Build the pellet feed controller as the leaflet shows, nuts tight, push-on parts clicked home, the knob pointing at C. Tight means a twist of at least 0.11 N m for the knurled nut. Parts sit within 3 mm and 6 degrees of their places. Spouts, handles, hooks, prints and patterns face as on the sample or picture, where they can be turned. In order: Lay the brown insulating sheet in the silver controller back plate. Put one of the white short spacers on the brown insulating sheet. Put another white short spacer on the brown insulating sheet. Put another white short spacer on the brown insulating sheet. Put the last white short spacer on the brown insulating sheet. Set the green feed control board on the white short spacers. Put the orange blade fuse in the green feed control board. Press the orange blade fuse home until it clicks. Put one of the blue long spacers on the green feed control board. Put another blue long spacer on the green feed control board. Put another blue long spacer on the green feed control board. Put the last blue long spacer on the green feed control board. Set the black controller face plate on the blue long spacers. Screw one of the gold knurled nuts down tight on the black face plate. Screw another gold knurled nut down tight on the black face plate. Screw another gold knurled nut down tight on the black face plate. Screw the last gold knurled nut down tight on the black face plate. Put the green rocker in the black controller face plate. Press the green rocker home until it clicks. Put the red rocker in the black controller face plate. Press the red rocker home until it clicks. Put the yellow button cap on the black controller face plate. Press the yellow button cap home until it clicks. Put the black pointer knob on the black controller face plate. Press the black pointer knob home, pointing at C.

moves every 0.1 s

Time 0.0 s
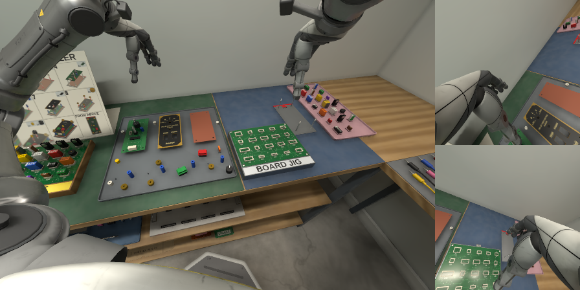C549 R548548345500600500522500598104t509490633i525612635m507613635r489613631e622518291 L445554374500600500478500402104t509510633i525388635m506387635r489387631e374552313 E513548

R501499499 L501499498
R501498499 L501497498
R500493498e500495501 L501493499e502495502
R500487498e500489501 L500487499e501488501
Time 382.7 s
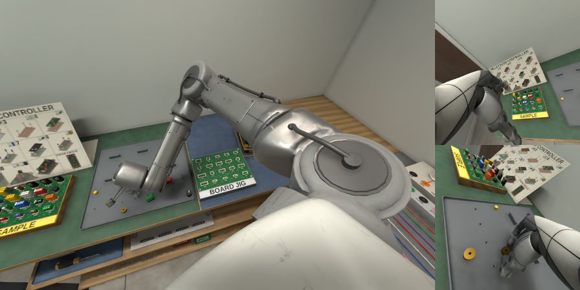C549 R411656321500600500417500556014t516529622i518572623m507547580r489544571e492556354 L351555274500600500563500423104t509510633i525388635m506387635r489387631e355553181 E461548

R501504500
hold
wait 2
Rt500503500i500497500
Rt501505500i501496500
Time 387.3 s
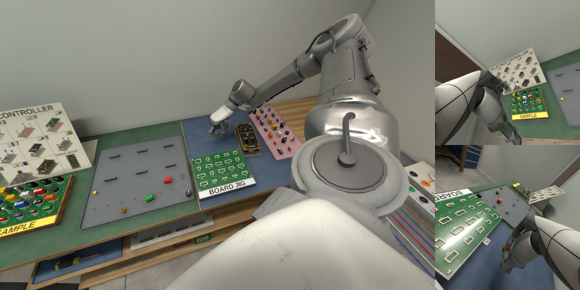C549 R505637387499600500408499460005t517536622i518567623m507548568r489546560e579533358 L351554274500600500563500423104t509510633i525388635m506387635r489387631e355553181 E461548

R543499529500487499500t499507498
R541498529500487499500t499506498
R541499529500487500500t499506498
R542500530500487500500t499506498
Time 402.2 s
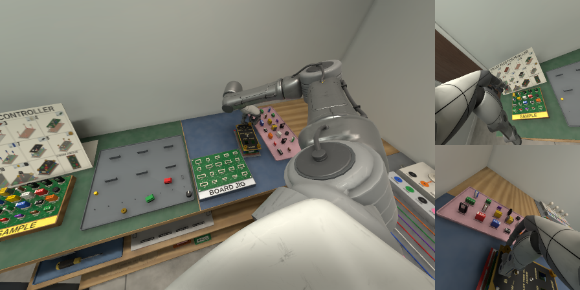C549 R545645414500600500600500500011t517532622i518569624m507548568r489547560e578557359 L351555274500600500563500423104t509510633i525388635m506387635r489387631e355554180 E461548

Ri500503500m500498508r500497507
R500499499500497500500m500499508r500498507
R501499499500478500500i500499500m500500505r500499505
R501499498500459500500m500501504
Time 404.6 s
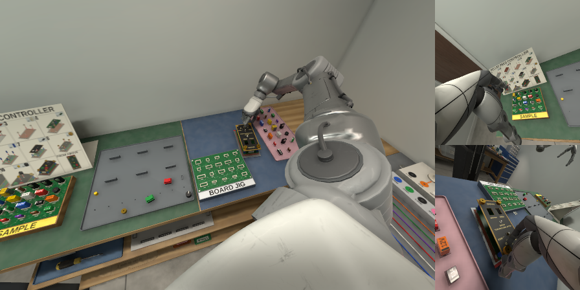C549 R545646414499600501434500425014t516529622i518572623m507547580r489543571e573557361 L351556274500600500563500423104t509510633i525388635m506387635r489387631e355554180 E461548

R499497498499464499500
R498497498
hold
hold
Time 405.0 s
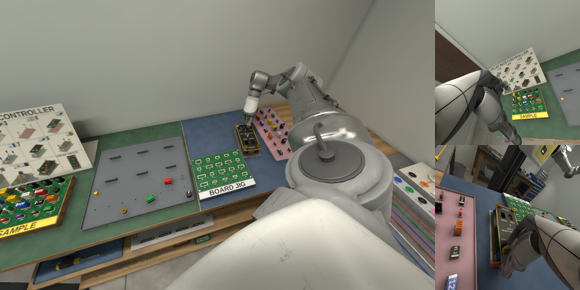C549 R545645414500600500461500408014t516529622i518572623m507547580r489543571e564561363 L351556274500600500563500423104t509510633i525388635m506387635r489387631e355554180 E461548

Rt500501500i500499500
Rt501504500i501496500
Ri501495500
Rt501505500
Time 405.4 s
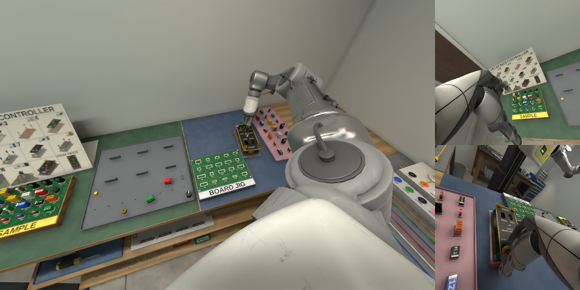C549 R545645414500600500461500408010t517532622i518570624m507547580r489543571e564561363 L351556274500600500563500423104t509510633i525388635m506387635r489387631e355554180 E461548

Rt501504500i500495500
Rt500499500i500495500
Rt500499500i500495500
Rt500502499i500499499
Rt501507498i501496497m500500498r500501499
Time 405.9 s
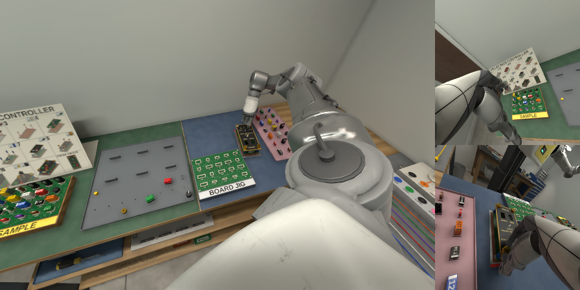C549 R545645414500600500461500408007t517533622i518566624m507547580r489543571e564561363 L351556274500600500563500423104t509510633i525388635m506387635r489387631e355554180 E461548

Rt501511497i502492495m500500496r500500497
Rt501511497i502490495
Rt501510497m500500497r500500497
Rt500510497m500500497r500500497
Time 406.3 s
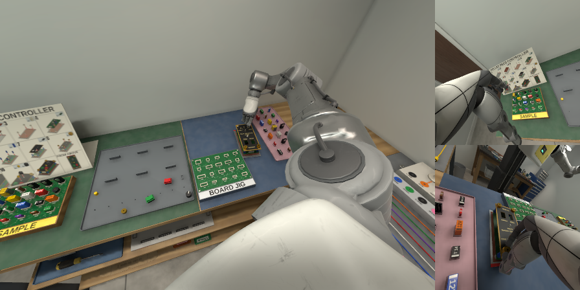C549 R545645414500600500461500408005t517535622i519565623m507547576r489543567e564561363 L351556274500600500563500423104t509510633i525388635m506387635r489387631e355554180 E461548

Rt500510497i501491496m500500497r500500497
R500498498500501500500t500510497m500500497r500500497
R500499498500517500500t500510497m500500497r500501497
R501499498501538500500
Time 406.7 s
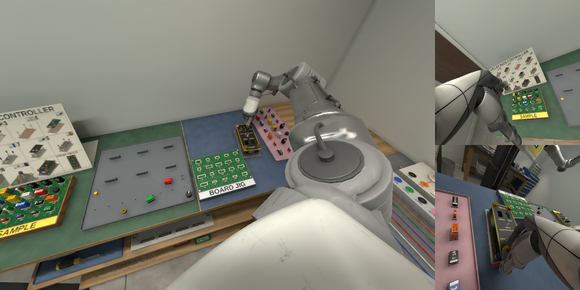C549 R545646414500600500445500416004t517535622i519565623m507547572r489544563e566561363 L351556274500600500563500423104t509510633i525388635m506387635r489387631e355554180 E461548

R502498498501549500500t501510497m500500497r500501497
R502498498500553500500t501510497m500500497r500501498e545473484
R502498498500554501500t501510497m500501497
R501498498501553501500t501510497r500501499
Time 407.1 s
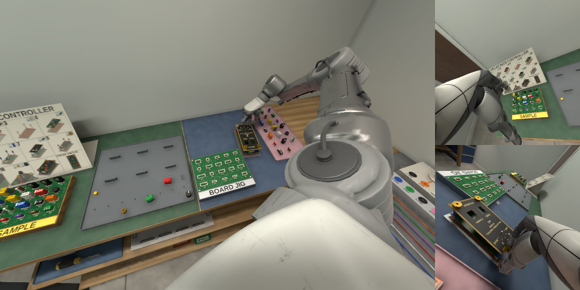C549 R545645414501600499402501478005t517535622i519565623m507548568r489545561e585549356 L351555274500600500563500423104t509510633i525388635m506387635r489387631e355554180 E461548

R501498497501553501500t500509498m500501499r500502499
R501498497501553501500t500509497
R501498497501553501500t500509497
R500498497501553500500t500509497
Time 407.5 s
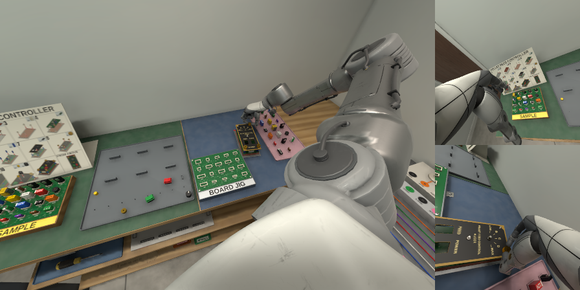C549 R545645415500600499416500554005t517536622i519565623m507548568r489547560e599539346 L351555274500600500563500423104t509510633i525388635m506387635r489387631e354554180 E461548

R500499496501553500500t500509497
R500499496501553500500t500509497
R500498496501553500500t500509497i501491497
R500498497501553499500t500508498
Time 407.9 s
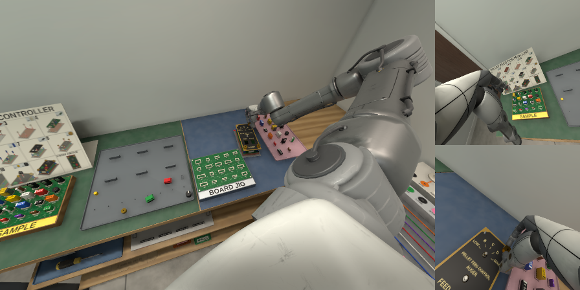C549 R545645414499600499478500598004t517536621i518566623m507548568r489547560e604539342 L351555274500600500563500423104t509510633i525388635m506387635r489387631e354554180 E461548

R499499497500553499500t500508498i502489496
R499499497500553499500t500508497
R499499497500553499500t500508497e473519522 Le499501502
R499500497500553499500t500508497
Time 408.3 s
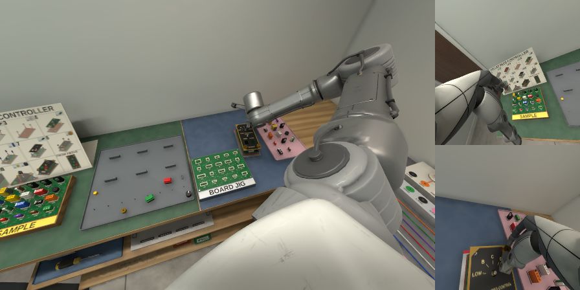C549 R545644414498600500554501584004t517536621i519566624m507548568r489547560e597545349 L351555274500600500563500423104t509510633i525388635m506387635r489387631e355553180 E461548

R499499498500553498500t500508497
R499499498500553498500t500508498
R499499498499553498500t500509497e461518520
R500499498499551499500t500509497
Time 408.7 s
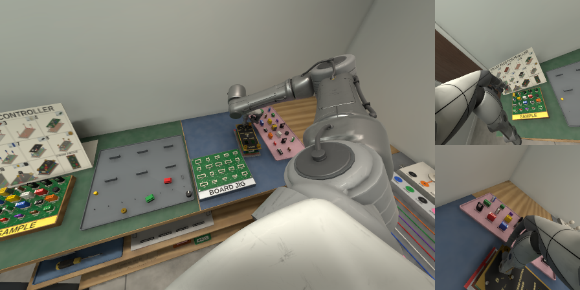C549 R545645414499600500597501522005t517536622i519565624m507548568r489547560e584553357 L351556274500600500563500423104t509510633i525388635m506387635r489387631e355554180 E461548

R499499497499535499500t500509497
R499500497500515499500t500509497
R500499498500503499500t500509497
Rt500509497
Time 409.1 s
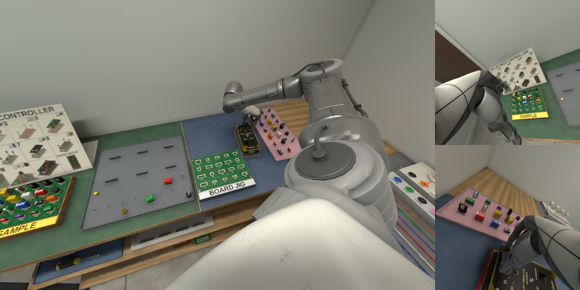C549 R545645414500600500600500500005t517535622i519565624m507548568r489547560e579556359 L351556274500600500563500423104t509510633i525388635m506387635r489387631e355553180 E461548

Rt500508498i501492497
Rt500503499i501497499
Rt500499500i500501500
hold
Rt500499500
Rt500499500i500501500
Rt500498500i500502500
Rt499495500i499504500
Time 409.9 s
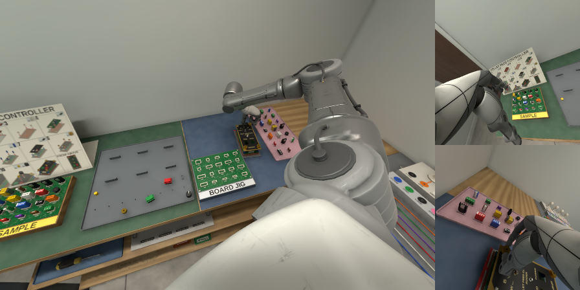C549 R545645414500600500600500501008t517533622i519567624m507548568r489547560e578556359 L351556274500600500563500423104t509510633i525388635m506387635r489387631e355553180 E461548

Rt499497500
Ri499503500m500499504r500498504
R500499499500499500500m500499506r500499505
R501499499500483500500m500500507r500499506
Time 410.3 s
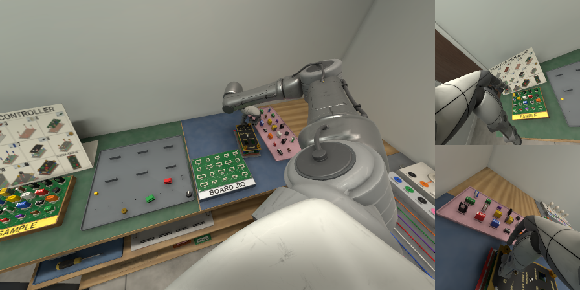C549 R545645414500600500600500501013t516530622i518571624m507547571r489545563e578556359 L351556274500600500563500423104t509510633i525388635m506387635r489387631e355553180 E461548

R501499499500462500500m500500507r500499506
R501499498500450500500m500500506r500499505
R501499498501447501500r500498504
R501499498501447501500e531480482
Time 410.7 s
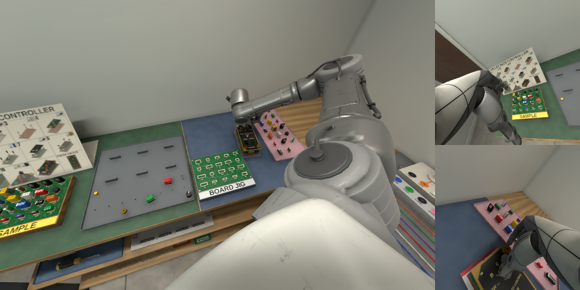C549 R545646414500600500579500562013t516530622i518572624m507547579r489544570e590551354 L351556274500600500563500423104t509510633i525388635m506387635r489387631e355553180 E461548

R501499498500447501500m500500501
R500499499500447501500m500500501r500500501
R501499499500447501500
R501498498500447501500
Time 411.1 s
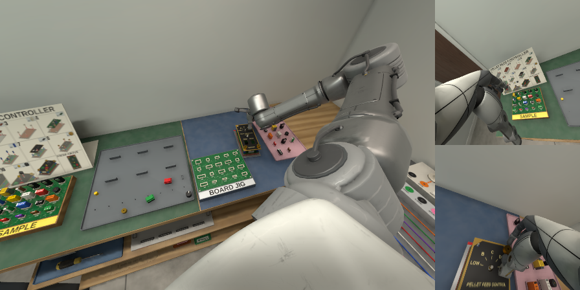C549 R545646414501600499513500599013t516530622i518572624m507547580r489543571e601543346 L351556274500600500563500423104t509510633i525388635m506387635r489387631e355554180 E461548

R502498498500446501500
R502499499500447502500
R501499500500449502500
R500498500500449502500e484493512
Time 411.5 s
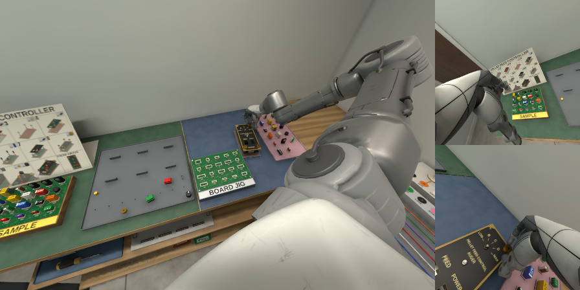C549 R545646414501600499440501580013t516530622i518572624m507547580r489544571e604539343 L350556274500600500563500423104t509510633i525388635m506387635r489387631e354554180 E461548

R499497501500448501500
R501498499500447500500
R502498499499447500500
R502498499499447500500
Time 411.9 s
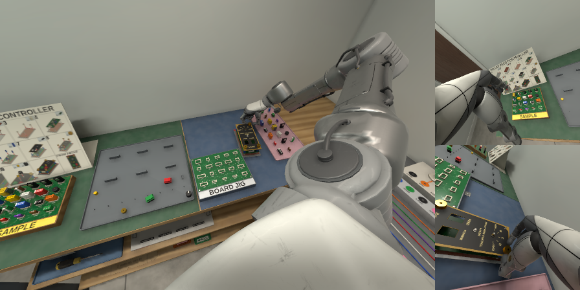C549 R545645414500600501401500514013t516530622i518572624m507547580r489544571e594541350 L351555274500600500563500423104t509510633i525388635m506387635r489387631e355553180 E461548

R500499499499447500500
R499499499499447500500
R499499498499447499500
R499498498499447499500
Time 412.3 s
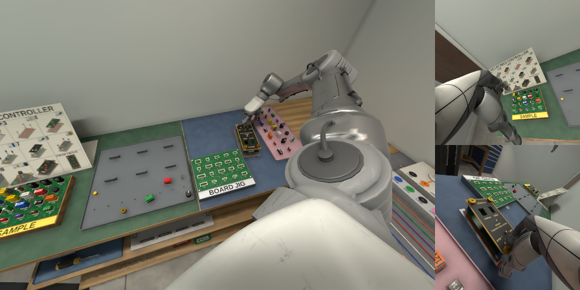C549 R546645414500600501420500440013t516530622i518572624m507547580r489544571e578553359 L351555274500600500563500423104t509510633i525388635m506387635r489387631e354553180 E461548

R498498498499448499500
R498497497499463499500
R498497497500483499500
R500498498500496499500
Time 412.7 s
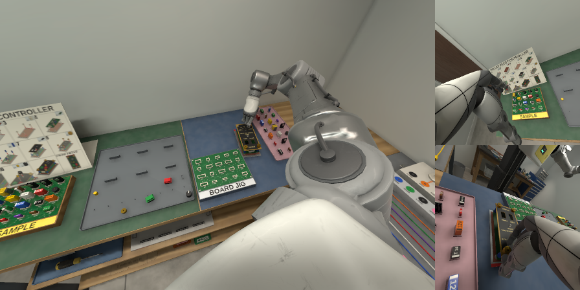C549 R545645414499600500461500408013t516530622i518572624m507547580r489544571e565559363 L351555274500600500563500423104t509510633i525388635m506387635r489387631e355553180 E461548

hold
hold
Ri500499500
Rt501503501i501495500
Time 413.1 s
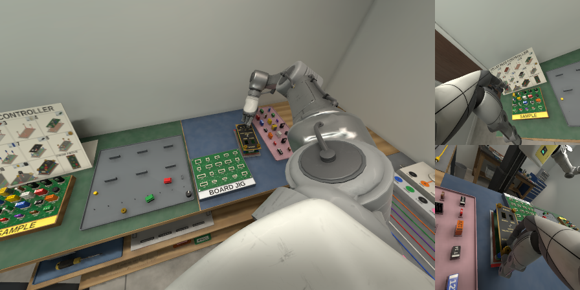C549 R545645414500600500461500408013t516530622i518572624m507547580r489544571e564560363 L351555274500600500563500423104t509510633i525388635m506387635r489387631e355553180 E461548

Rt501504501i501494500
Rt501504500
Rt501505500i500494500
Rt500501500i500494500
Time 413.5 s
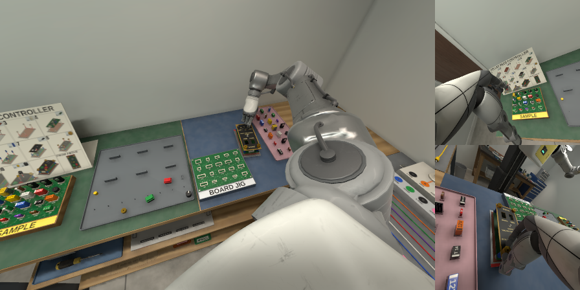C549 R545645414500600500461500408006t517534623i518566625m507547580r489544571e564560363 L351555274500600500563500423104t509510633i525388635m506387635r489387631e355553180 E461548

Rt500502499i500498499
Rt500506498i501495497m500500499r500500499
Rt501510497i502492495m500500496r500500497
Rt501512496i502489494
Rt501511496i502490495m500500497r500500497
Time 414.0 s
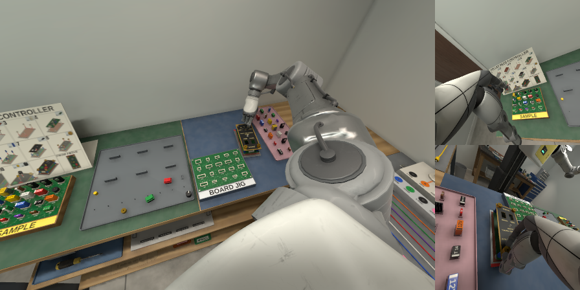C549 R545645414500600500461500408005t517535622i519564623m507547576r489544569e564560363 L351555274500600500563500423104t509510633i525388635m506387635r489387631e355553180 E461548

Rt501511496i502489495m500500497r500500497
Rt501511497m500500497r500500497
Rt501511497m500500497r500500497
Rt501511497m500500497r500501497
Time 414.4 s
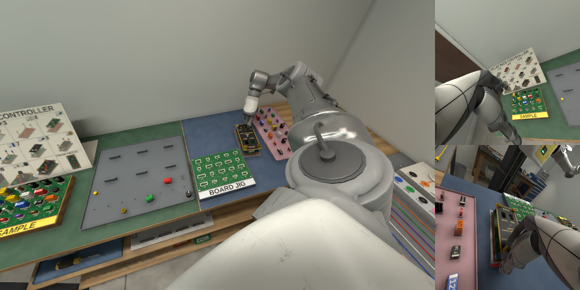C549 R545645414500600500461500408004t517535622i519564623m507547573r489544565e564560363 L351555274500600500563500423104t509510633i525388635m506387635r489387631e355553180 E461548

R501498498500515500500t501511496m500500497r500501497e508496497
R501498498500537500500t501511496m500500497r500501497
R501498498500549500500t501511496m500500497r500501497
R502498498501552500500t501511497m500501498
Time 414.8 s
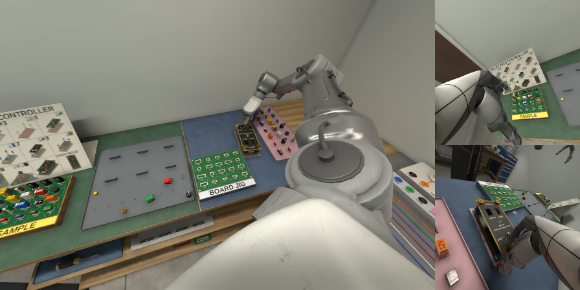C549 R545645414501600499420501440004t517535622i519565623m507547569r489545561e575555360 L351555274500600500563500423104t509510633i525388635m506387635r489387631e355553180 E461548

R502498498501553501500t501511497m500501498r500501499e545470480
R501498498501554501500t501511497m500501499r500501499
R501498498501554501500t501511496
R501498497501553501500t501511496
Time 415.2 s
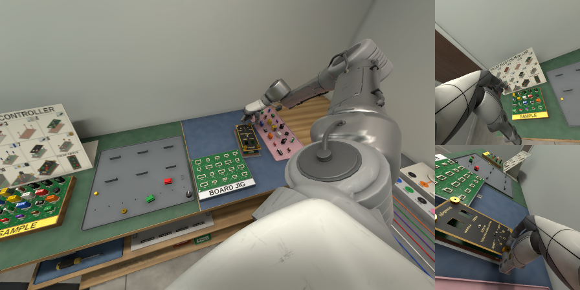C549 R545646415501600499401501515005t517535622i519565624m507548568r489546560e592543352 L351556274500600500563500423104t509510633i525388635m506387635r489387631e355554180 E461548

R501498497501553501500t501511496
R501498497501554501500t501511496
R501499496501553500500t501511496
R501498496500553499500t501511496e514507489
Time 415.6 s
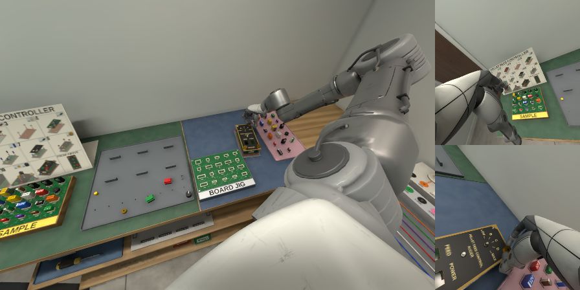C549 R545646414500600499441501580005t517536622i519565624m507548568r489546560e603539343 L351556274500600500563500423104t509510633i525388635m506387635r489387631e355554180 E461548

R500498497500553500500t501510497e502508499
R499498497501553500500
R498498497501553499500
R498499497501553499500
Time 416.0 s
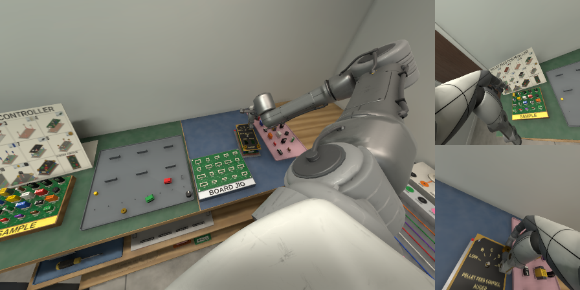C549 R545645414499600499515501599005t517536622i519565624m507548568r489546560e602542345 L350555274500600500563500423104t509510633i525388635m506387635r489387631e354553180 E461548

R498499497500553499500
R498498497500553499500
R498499497500553498500e465521523
R498499498499553498500
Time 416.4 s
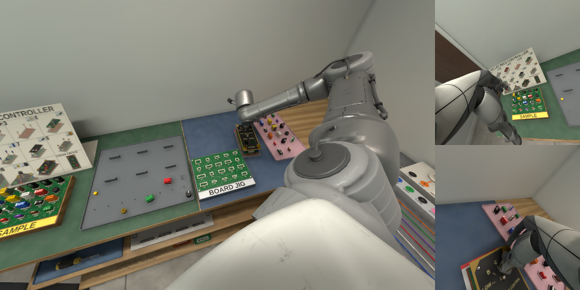C549 R545645414499600501581501559005t517536622i519565624m507548568r489546560e592550352 L351555274500600500563500423104t509510633i525388635m506387635r489387631e354553180 E461548

R499498498499553499500
R499498498499552499500
R499498498499537499500
R499499497500516499500
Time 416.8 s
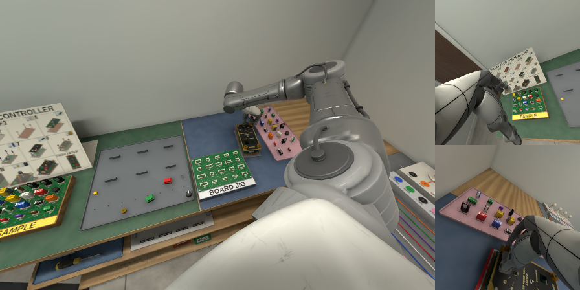C549 R546645414499600500600501502005t517536622i519565624m507548568r489546560e580557358 L351555274500600500563500423104t509510633i525388635m506387635r489387631e355553180 E461548

R499498497500504499500
hold
R500499498t501509497i501490496
Rt500504499i500495498
